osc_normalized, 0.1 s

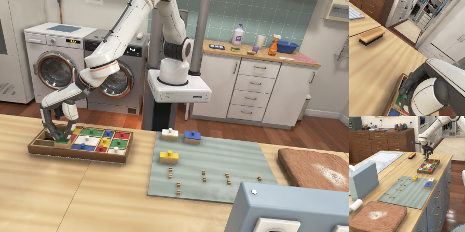R 512 -492 85, 2 -1 -100, -28 -96 0, 4, tips 21 51 176, 34 77 178, 9 76 177, -14 60 80, -31 59 72. Base. Camera 1259 -342 579, -84 26 -48, 23 96 12

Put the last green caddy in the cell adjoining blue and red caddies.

[0.000, -0.002, -0.013, 0.000, 0.000, 0.000, 1.00, 0.000, 0.000, 0.000, 0.000, 0.000, 0.000, 0.000, 0.000, 0.000, 0.000, 0.000, 0.000, 0.000, 0.000, 0.000, 0.000, 0.000, 0.000]
